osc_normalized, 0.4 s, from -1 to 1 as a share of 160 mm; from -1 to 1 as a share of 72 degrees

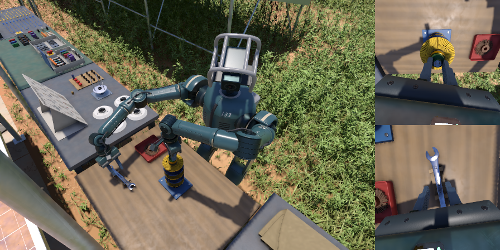R 606 -241 862, -5 37 -93, 99 13 0, 38. L 408 -5 1035, -1 -1 -100, -26 -97 2, 24. Base. Camera 748 479 1836, -47 -52 -72, -73 69 -2

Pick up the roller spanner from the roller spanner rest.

[0.000, 0.000, 0.000, 0.000, 0.000, 0.000, 0.30, 0.001, 0.000, -0.002, 0.003, 0.012, 0.641, 0.56, 0.000, 0.000, 0.000]
